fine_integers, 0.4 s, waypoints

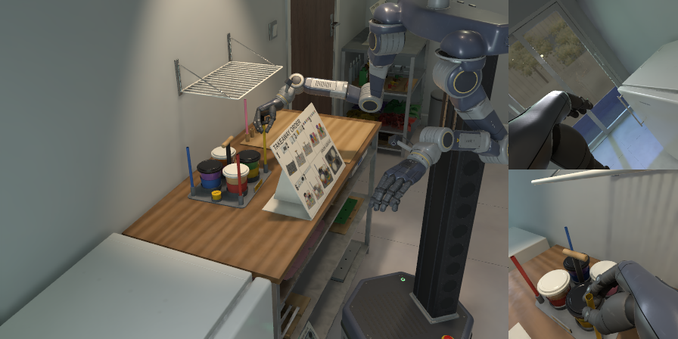R 490 -373 196, 27 64 -72, 94 -34 5, 5, tips 16 37 124, 24 56 125, 7 59 125, -10 41 61, -21 40 55. L 360 388 287, 43 25 -87, -75 -43 -50, 96, tips 15 12 123, 21 -106 124, 4 -106 125, -13 -107 122, -28 -104 102. Base. Camera 906 1380 1009, -18 -86 -48, -97 23 -5
49036,-37259,19595,-21080,-15137,-8977,515,1556,3737,12412,2374,5583,12546,664,5922,12537,-952,4099,6062,-2123,3988,5483,36027,38816,28679,-23053,13374,-3551,9600,1504,1200,12308,2110,-10567,12423,401,-10620,12530,-1255,-10690,12154,-2814,-10437,10222,0,0,0

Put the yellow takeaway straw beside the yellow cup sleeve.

48993,-37315,18965,-21071,-15085,-8944,458,1531,3687,12407,2376,5632,12539,667,5969,12533,-961,4118,6054,-2056,4009,5565,35996,38826,28682,-23051,13371,-3559,9600,1501,1198,12309,2112,-10565,12424,401,-10618,12530,-1257,-10691,12154,-2816,-10436,10223,-3,-19,11
